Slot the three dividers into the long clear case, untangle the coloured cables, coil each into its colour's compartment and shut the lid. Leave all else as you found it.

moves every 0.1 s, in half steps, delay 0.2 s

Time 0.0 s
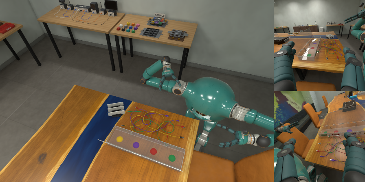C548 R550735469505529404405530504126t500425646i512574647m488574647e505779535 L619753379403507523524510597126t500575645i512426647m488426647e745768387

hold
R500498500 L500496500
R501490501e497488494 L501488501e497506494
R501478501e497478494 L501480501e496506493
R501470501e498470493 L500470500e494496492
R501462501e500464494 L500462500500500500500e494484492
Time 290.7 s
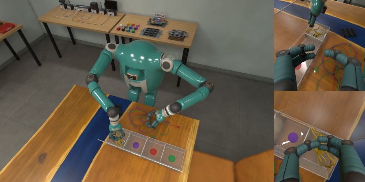C548 R450790390503591460400500493000t500494629i512503630m488503630e409721474 L506762410424565496495500600020t500520629i512482631m488482631e611725455

R503536508
R499532513
R497528514
R499528516t500502499i500497499m500498499
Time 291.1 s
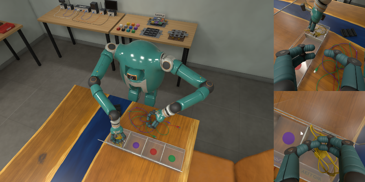C548 R451799391503591460400500493000t500494629i512503630m488503630e410725474 L506762410424565496495500600020t500520629i512482631m488482631e611725455

R499524516t500505497i500495498m500496498
R499522516t500507496i500494497m500494497
R499520516
R500520517i500495497m500495497
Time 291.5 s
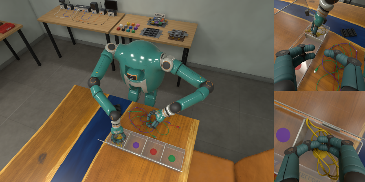C548 R450804394503591460400500493000t500495628i512502630m488502630e409728476 L506762410424565496495500600020t500520629i512482631m488482631e611725455

R505514518
R505506521
R506500523e487490504
R507494521
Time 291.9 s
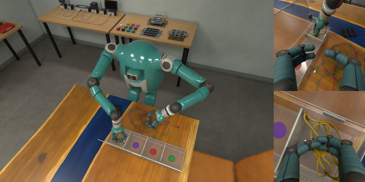C548 R451808398503591459400500493000t500496628i512502630m488502630e406729477 L506762410424565496495500600020t500520629i512482631m488482631e611725455

R504480515
R500466508
R499456504
R499454507
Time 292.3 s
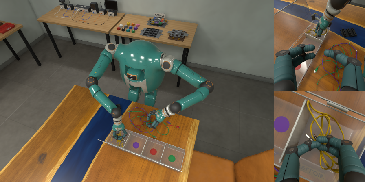C548 R452805402503591459400500493000t500496628i512502630m488502630e404725478 L506762410424565496495500600020t500520629i512482631m488482631e611725455

R497442509
R496434510
R496444510
R499460507
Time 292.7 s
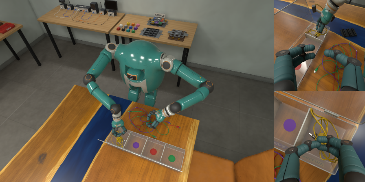C548 R452793403503591459400500493000t500496628i512502630m488502630e399718478 L506762410424565496495500600020t500520629i512482631m488482631e611725455

R500478503t500501500i500500499m500500499
Rt500499501i500501501m500501501
Ri500502500m500502500
hold
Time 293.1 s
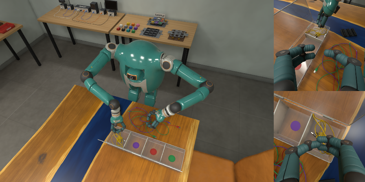C548 R451786405503591460400500493000t500495629i512502630m488502630e398714479 L506762410424565496495500600020t500520629i512482631m488482631e611725455

Ri500499500m500500499
Rt500501499m500499499
hold
Rm500499500
Ri500499499
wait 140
R500494514503516500500 L496506507493510496500i500501500
R499486533506532497500 L492510517487522490500t500497499i500502499m500502499
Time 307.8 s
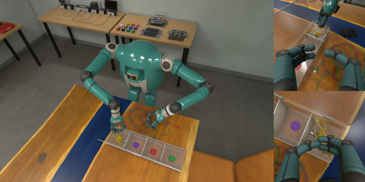C548 R451786405503591460400500493000t500495629i512503630m488504630e398714479 L506762410424565496495500600020t500520629i512482631m488482631e611725455

R496478550510548496500 L489516528480536483500t500500501i500501500m500501500
R495474559514562494500 L485522536471546478500t500498499i500502499m500502499
R495472565515568496500 L484524540467550476500t500497499i500503499m500503499
R495474568515568496500 L484524540469552475500
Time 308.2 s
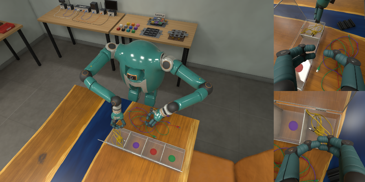C548 R451782415493594467404503528000t500495629i512503630m488504630e397712479 L503766416432573504521515597018t500519629i512483630m488484630e608726452

R497478567515568496500 L482524536469552475500t500500501i500500501m500499501
R497482567515570493500e499490501 L479524533469552475500
R500488566513570490500 L476524524469552475500
R501490568508568489500 L472524517469552475500i500499500
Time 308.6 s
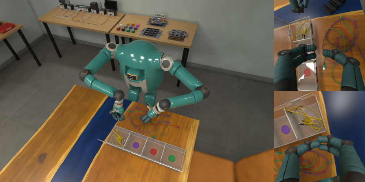C548 R450777430484597483431501572000t500495629i512503630m488504630e397709479 L500771424449586508560528575015t500517629i512484631m488484630e600728445

R501498571504568487500 L468526513469550475500
R500500569503570486500 L465526513469550475500
R501504571505570486500 L463528515469550475500
R504506571505568486500 L465530519470548476500
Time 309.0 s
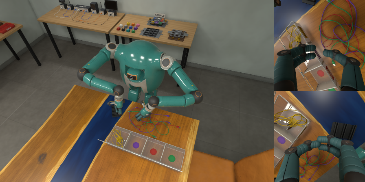C548 R450776446489599494476503597000t500495629i512503630m488504630e391711483 L494777428469595503588528537016t500517629i512484631m488484631e586730436

R504508568503566486500 L474536530483534478500
R504506559501560487500 L485544544497518477500
R502506544503544491500 L497552555502506477500
R502504527503526494500 L506556556507500479500
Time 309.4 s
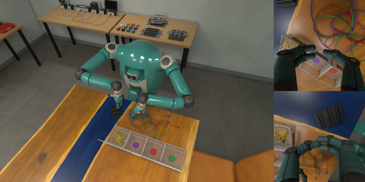C548 R451777461498600499525502597000t500495629i512503630m488504630e384716489 L488785434486599496599515509016t500517629i512484631m488484631e571734431

R503502511501512499500 L513548549505498483500
R501500501 L515536539504500487500
L509518522
hold
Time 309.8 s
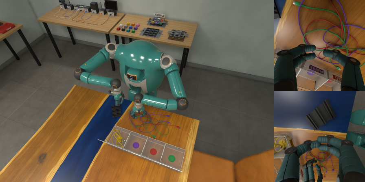C548 R452778464500600500537500593000t500495629i512503630m488504630e383717491 L491796445499600499600501509016t500517629i512484631m488484631e565740432

hold
hold
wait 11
L506522503
L510544504
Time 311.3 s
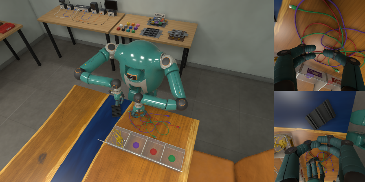C548 R452778464499600500537500593000t500495629i512503630m488504630e383717491 L491796446499600500600501509016t500517629i512484631m488484631e565740432

L513552504
L510550501500500500500
L506546500
L501536501
